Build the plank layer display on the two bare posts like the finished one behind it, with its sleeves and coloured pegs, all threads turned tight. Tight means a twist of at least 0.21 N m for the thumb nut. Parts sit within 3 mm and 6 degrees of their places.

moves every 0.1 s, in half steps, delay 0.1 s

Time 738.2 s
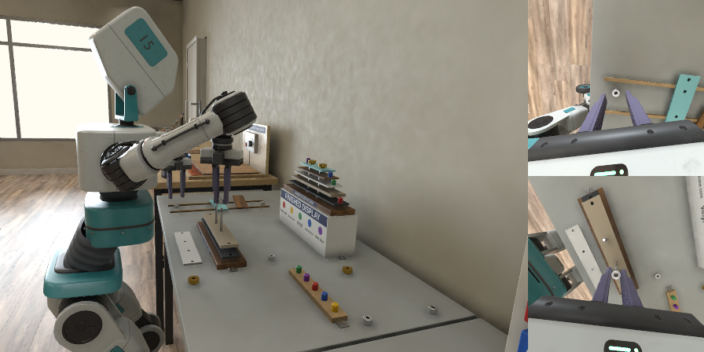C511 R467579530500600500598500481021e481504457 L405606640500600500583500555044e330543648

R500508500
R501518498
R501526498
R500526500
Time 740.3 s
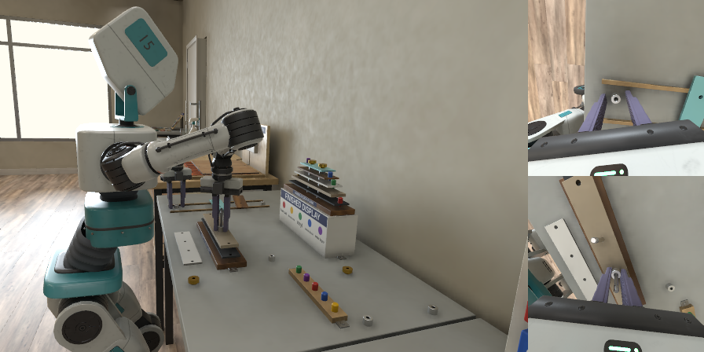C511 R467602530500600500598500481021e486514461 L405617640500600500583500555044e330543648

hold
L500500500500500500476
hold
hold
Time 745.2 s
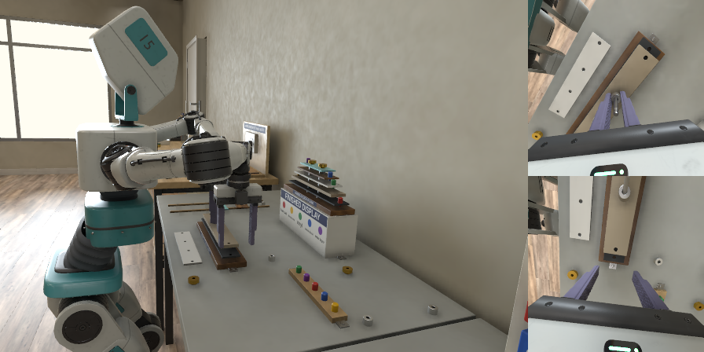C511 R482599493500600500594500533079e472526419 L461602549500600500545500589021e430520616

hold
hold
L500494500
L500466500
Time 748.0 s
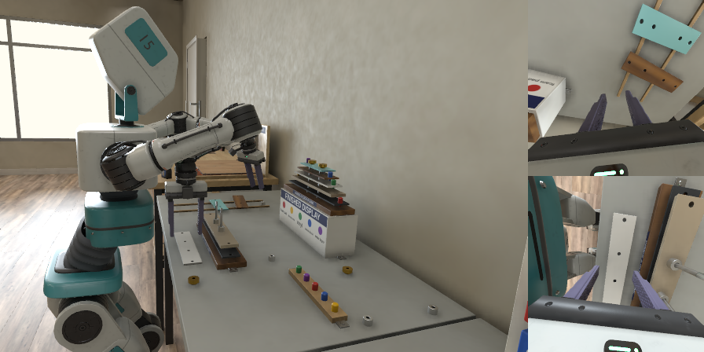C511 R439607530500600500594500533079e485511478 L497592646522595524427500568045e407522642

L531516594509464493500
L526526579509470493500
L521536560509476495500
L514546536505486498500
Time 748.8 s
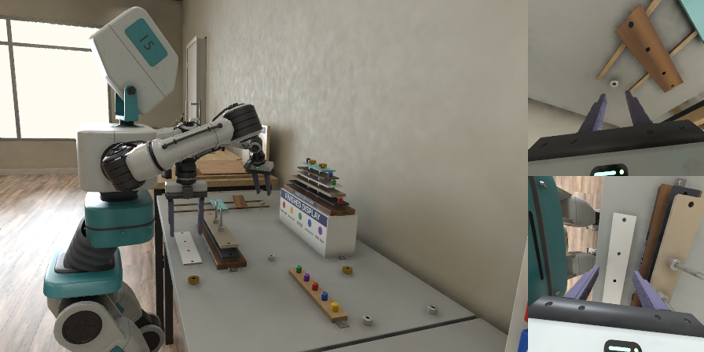C511 R439607530500600500594500533079e485511478 L504605668518591537410500544045e418532635

hold
R502522501
R504544500
R504548500
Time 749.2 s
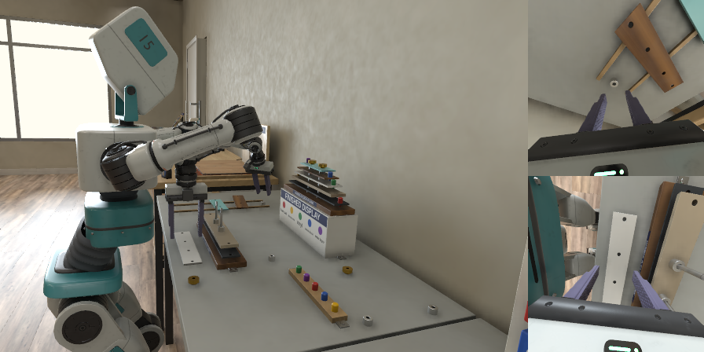C511 R439610530500600500594500533079e485512478 L504605668518591537410500544045e418532635

R502540501
R499526502
R500514500
hold
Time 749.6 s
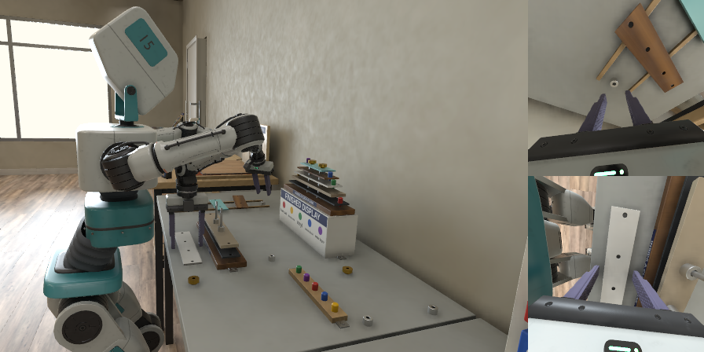C511 R439617530500600500594500533079e487517482 L504605668518591537410500544045e418532635

hold
R500500500500500500460
R500500500500500500460
R500500500500500500460
R500500500500500500460
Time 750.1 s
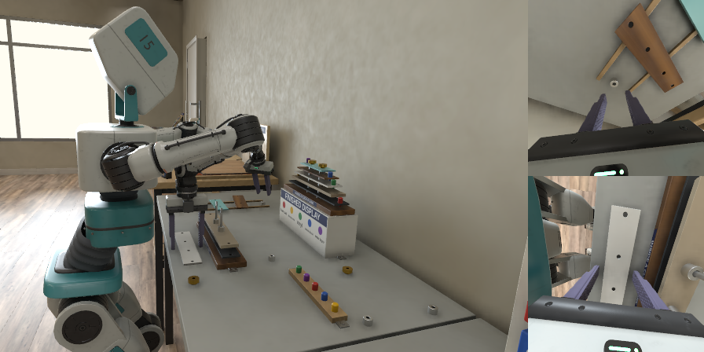C511 R439618530500600500594500533076e487518482 L504605668518591537410500544045e418532635

R500500500500500500460
R500500500500500500490
R500500500500500500490
R500500500500500500490
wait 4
R500468500e494474489
R500432500
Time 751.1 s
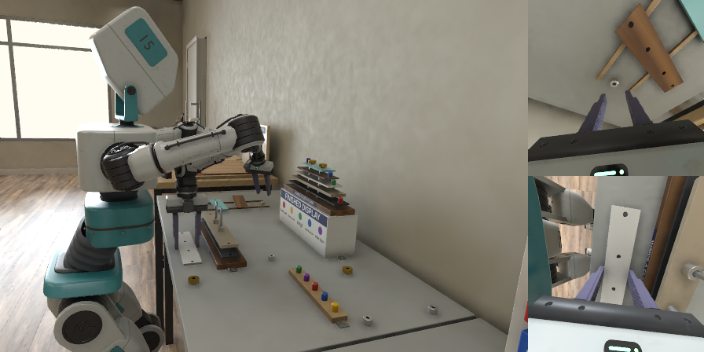C511 R439617529500600500594500533055e487518482 L504605668518591537410500544045e418532635

R504408501
R509398504
R524396510
R540404518
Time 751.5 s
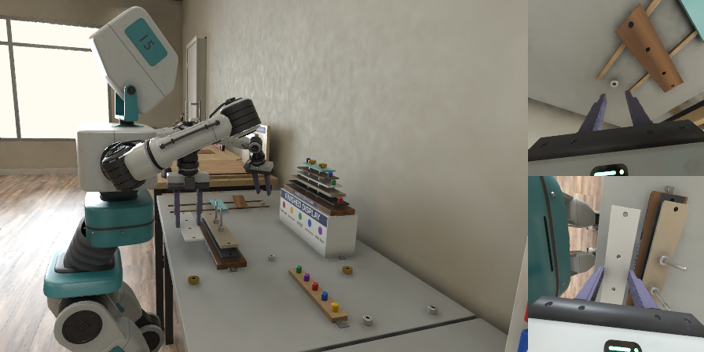C511 R441596530500600500594500533055e484507474 L504605668518591537410500544045e418532635

R559418526
R572430529e493488480
R576448530500502500500e495494491
R571468528e501502503
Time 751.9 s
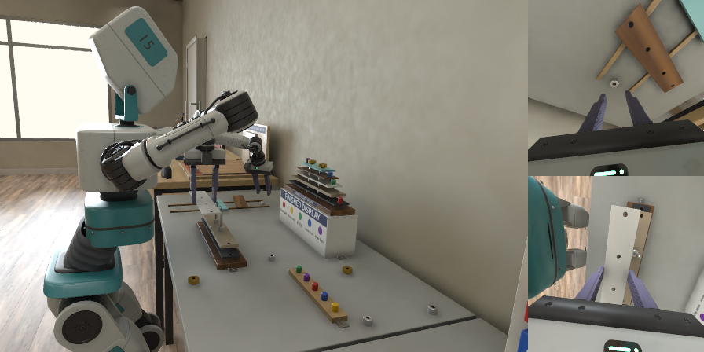C511 R455579536499600500594501533055e482503467 L504605668518591537410500544045e418532635

R550498520e505510509
R528520511
R511518504
hold
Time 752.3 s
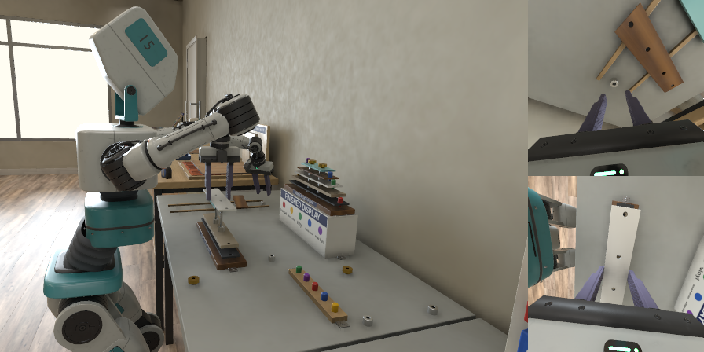C511 R464579540499600500595501532055e483505467 L504605668518591537410500544045e418532635

hold
hold
R500508500
R500518500
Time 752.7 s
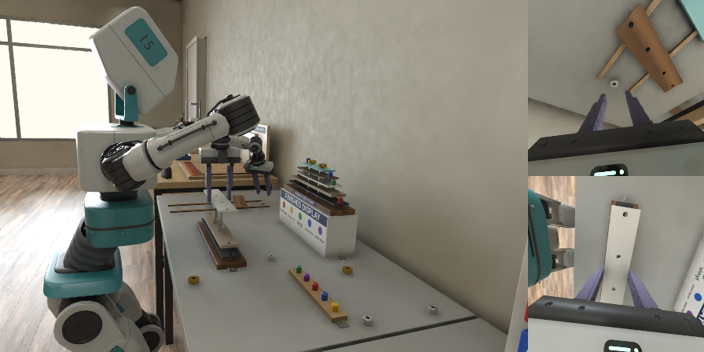C511 R464579540500600500595500532055e483506467 L504605668518591537410500544045e418532635

R500524500
R500524500
R498514499
hold
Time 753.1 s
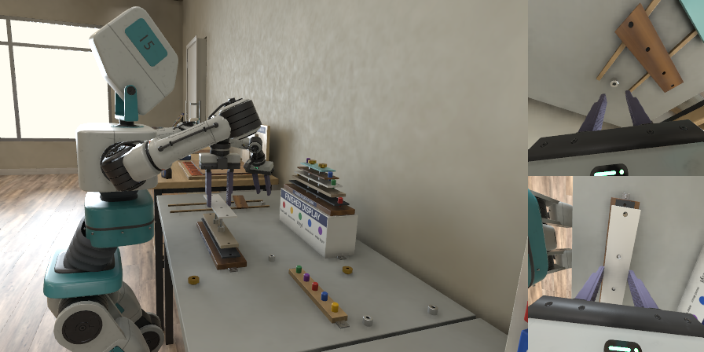C511 R464584540500600500595500532055e484508468 L504605668518591537410500544045e418532635

hold
R499504502489500506500
R500508504479500509500
R500516504484500507500
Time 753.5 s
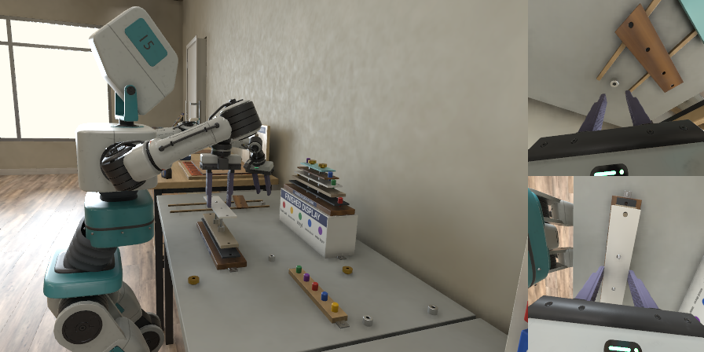C511 R464585540497600494595505532055e484508470 L504604668518591537410500544045e418532635

R501520503497500501500
R499518502513500494500
R498512499522500489500
R498506499516500493500
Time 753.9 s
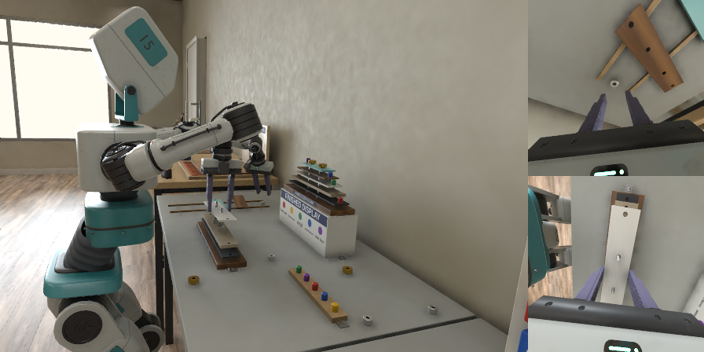C511 R464589540498600495595503532055e485510473 L504605668518591537410500544045e418532635

hold
hold
hold
R498514499 L501522498
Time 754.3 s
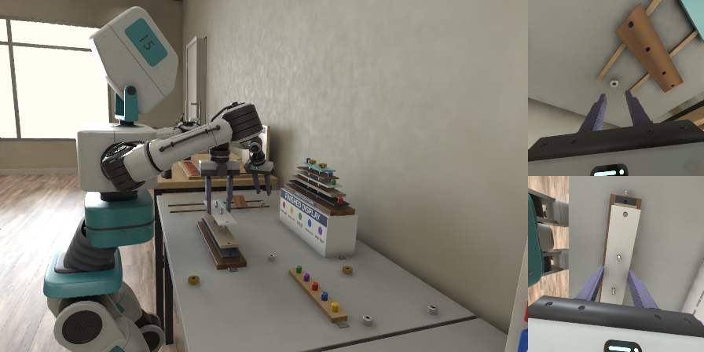C511 R464590540500600500595500532055e485510469 L504605668518591537410500544045e418532635

R500530500 L500546496
R500538500e504510506 L501550498
R498536499 L500540500
R498524499 L500526500
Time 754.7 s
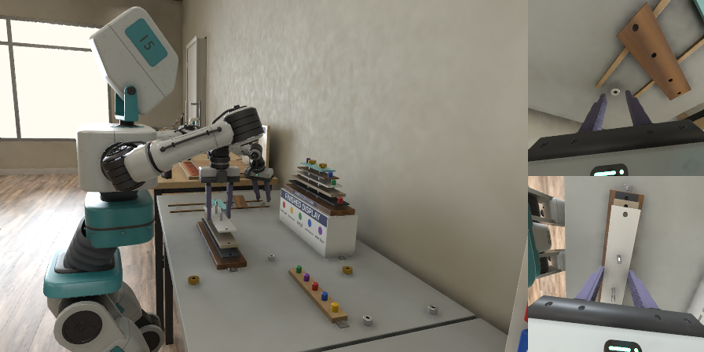C511 R464596540500600500595500532055e486512470 L504613668518591537410500544045e419536635

R500514500 L500514500
L500504500
hold
L500502500
R499502497500500500519 L500500500500500500460
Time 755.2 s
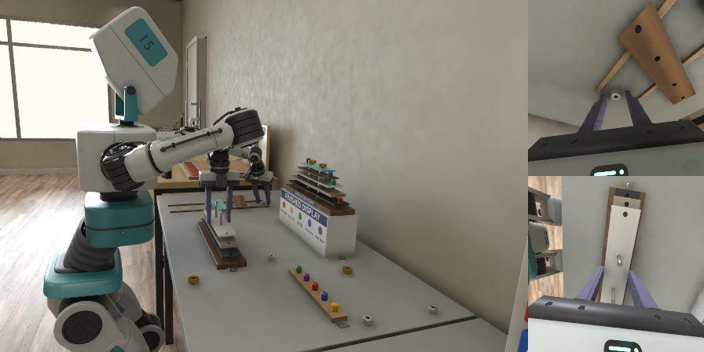C511 R464599540500600500595500532055e487513471 L504616668518591537410500544045e419538635

L500500500500500500460
L500500500500500500460
hold
R500502500
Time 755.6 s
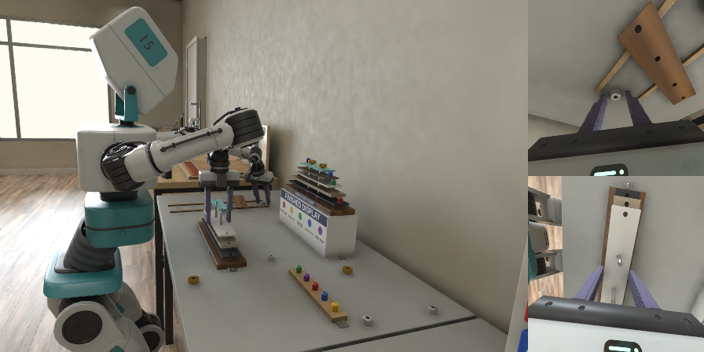C511 R464599540500600500595500532070e487513470 L504616668518591537410500544035e419538635

L500500500500500500476
hold
hold
R505474493500502500500 L498468495
R512452481500504500500 L495438485500502500500
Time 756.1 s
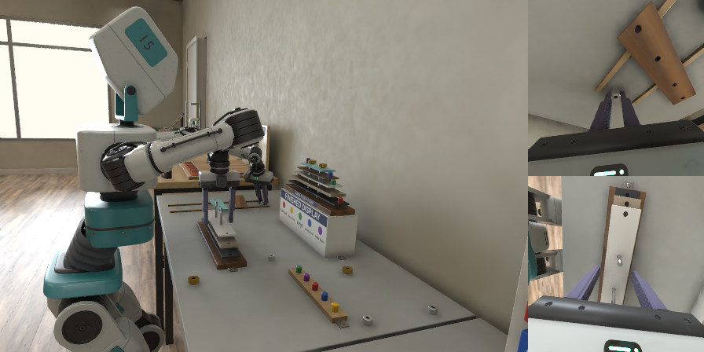C511 R464599540500600500595500532074e487514471 L504616668518591537410500544020e419538635

R525460458502514501500 L487424462500508500500
R541482435504526501471 L480432438500516500500
R552494418504532501500 L474450421499522502500
R556498408504534500500e476516387 L468466408499524502500
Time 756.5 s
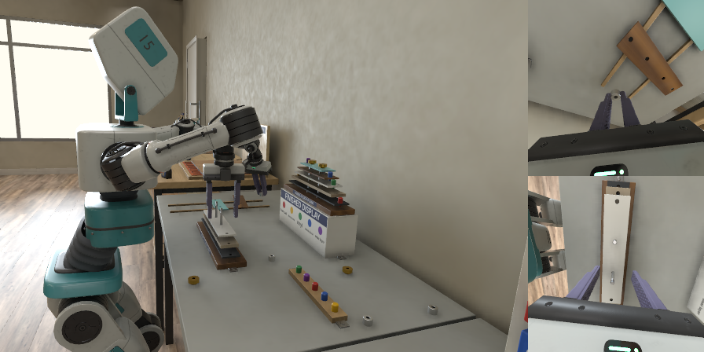C511 R470591531499600502598500521074e485512457 L501602660521591536414500550020e413528639

R558500409504534500500e468520390 L466474402499524502500
R558500409503532499500e463528399 L465476400499526502500
R559502407503532499500e458536406 L467478399497526501500
R560500408503534499500e454536415 L467478400497524501500
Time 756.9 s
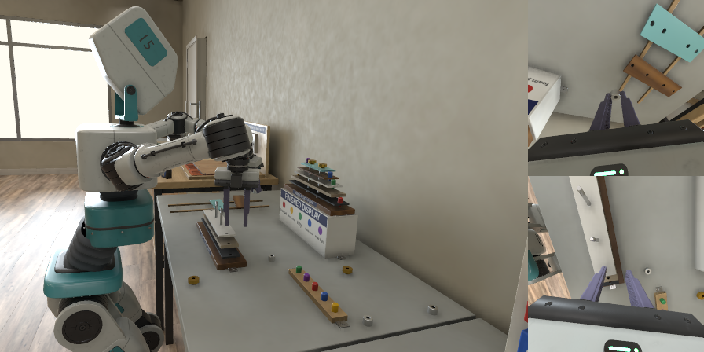C511 R482591511500600506600500496045e478518432 L494595639527591532425499566020e406522642

R562502410503534499500e454534428 L465478400499524502500
R565504412503532499500 L465478400499526502500
R567504413503532499500 L467476400497526501500e500474489
R570506416501534496500 L466476402499524502500
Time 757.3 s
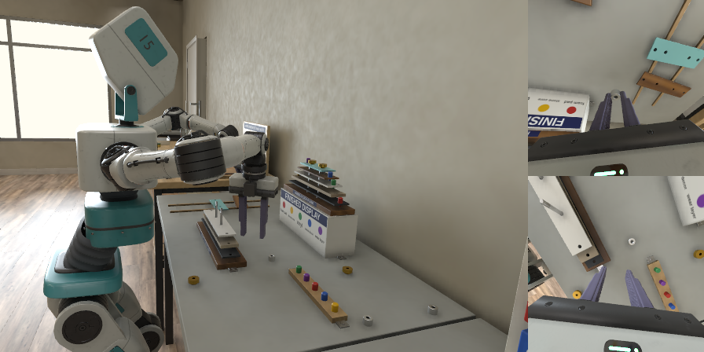C511 R496591491502600509596501470045e468526415 L486590617533591526439500579020e403517642

R573506419501534496500 L466478402499524502500
R577508421501534496500 L467478400499526502500
R580512424501534496500 L467478400499526502500
R583512428501534496500 L466476402499524502500
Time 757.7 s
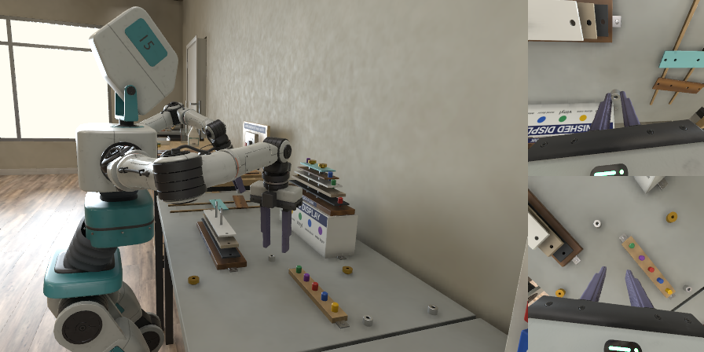C511 R512593472506599510585501447045e461533407 L479584595537591519455499589020e405512638

R585514428501534496500 L466476402497524501500e521474470
R588514432502532494500 L466476402498526499500e521470463
R587514433502532494500 L465478400500526500500
R589514434502534494500e522488520 L466478402499524502500
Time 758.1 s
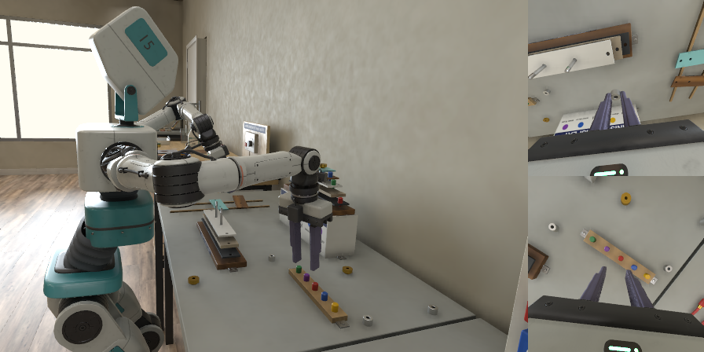C511 R531596456510599511568501427045e461534407 L471579573540591512473499596020e410506631

R589516434502534494500e530484527 L467480409499522502500
R588514436500532494500 L472484420497522501500
R585514439500532494500 L481504445498514499500
R578514445500528494500 L490522472500506500500
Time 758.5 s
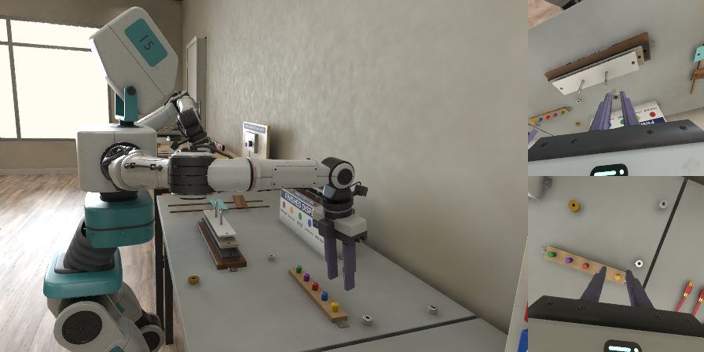C511 R550600440515598509547501412045e467531413 L464574553541591505490499600020e416501621

R556522462500520496500 L496520490499504502500
R531528482500510496500
R515518495500504496500
R504506500
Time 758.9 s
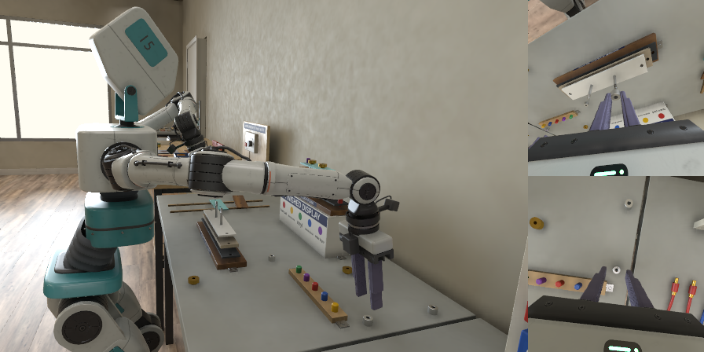C511 R561605431519598507533501406045e474533420 L462578549540592503494499600020e418502619

hold
hold
R502500501
hold
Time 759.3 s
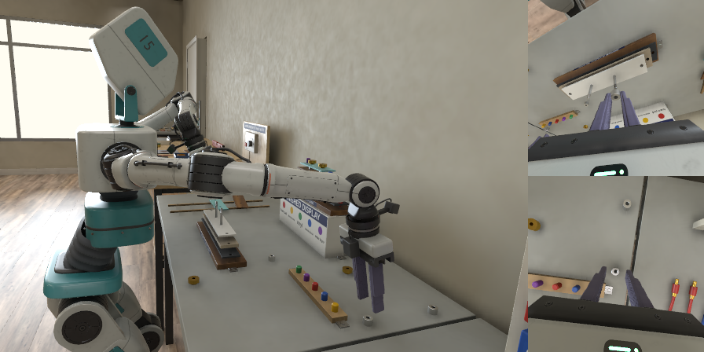C511 R562605431520598507532500405045e474533420 L462578549540592503494500600020e418502619

L502504501
L502512501
L500520500
L500526500
L500522500
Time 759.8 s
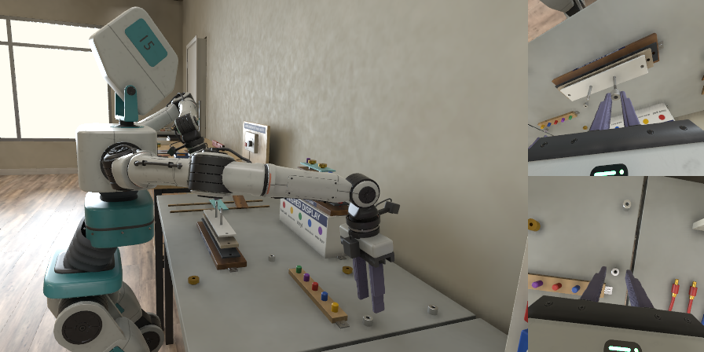C511 R562606431520598507532500405045e474533420 L463580549540592503494500600020e419503619

L500510500
hold
hold
R500522500 L500522500
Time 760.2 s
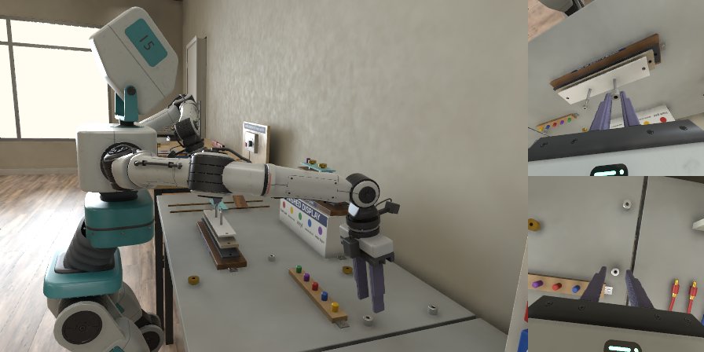C511 R562605431520598507532500405045e474533420 L463583549540591503494500600020e420504619

R500544500 L500546500
R500548500 L500554500e516518491
R500538500 L500548500
R500526500 L500532500
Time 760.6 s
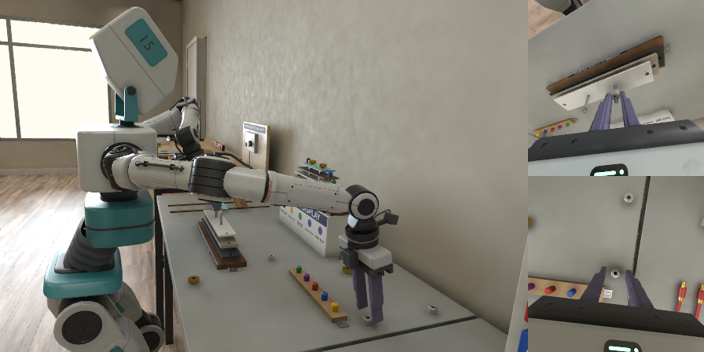C511 R562613431520598507532500405045e475536421 L463591549540592503494499600020e423507618

R500514500 L500516500
R500506500 L500506500
hold
R500500500
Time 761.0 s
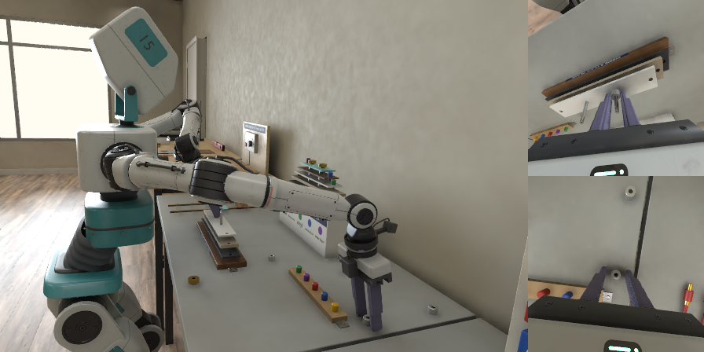C511 R562617431520598507532500405045e475537421 L463595549541591503494500600020e424509618

R500500500500500500460 L500502500500500500519
R500500500500500500460
R500500500500500500460
hold
R500498500500500500462
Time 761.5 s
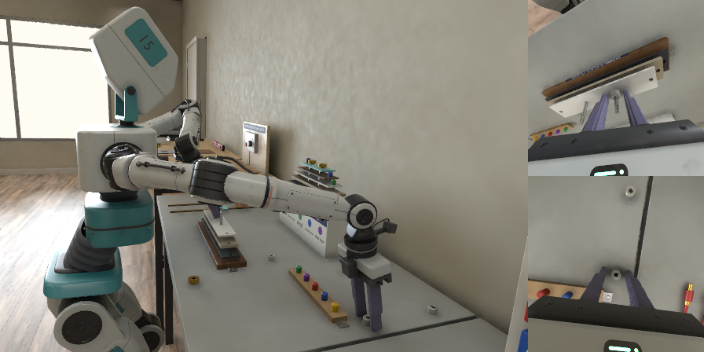C511 R562617431520598507532500405038e475537421 L463596549541591503494500600040e424509618

hold
R500500500
hold
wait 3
R493474506 L499470502
